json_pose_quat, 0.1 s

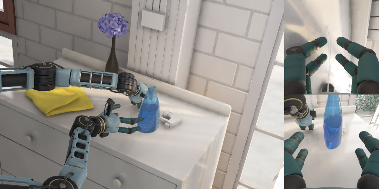R 615 151 107, 81 54 -22, 55 -83 0, 96, tips 19 -56 131, 19 56 131, -19 56 131, -19 -56 131. L 755 384 36, 56 50 -65, 58 32 75, 16, tips 19 16 131, 19 -16 131, -19 -16 131, -19 16 131. Camera 307 -937 862, 27 82 -50, 96 -26 9
{"right": {"position": [0.615, 0.151, 0.107], "rotation": [0.180, -0.748, -0.225, -0.598], "gripper": 0.096, "thumb": [0.019, -0.056, 0.131], "index": [0.019, 0.056, 0.131], "middle": [-0.019, 0.056, 0.131], "ring": [-0.019, -0.056, 0.131]}, "left": {"position": [0.755, 0.384, 0.036], "rotation": [0.142, 0.432, 0.801, 0.390], "gripper": 0.016, "thumb": [0.019, 0.016, 0.131], "index": [0.019, -0.016, 0.131], "middle": [-0.019, -0.016, 0.131], "ring": [-0.019, 0.016, 0.131]}}

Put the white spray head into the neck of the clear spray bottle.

{"left": {"position": [0.751, 0.381, 0.036], "rotation": [0.130, 0.407, 0.814, 0.394]}}
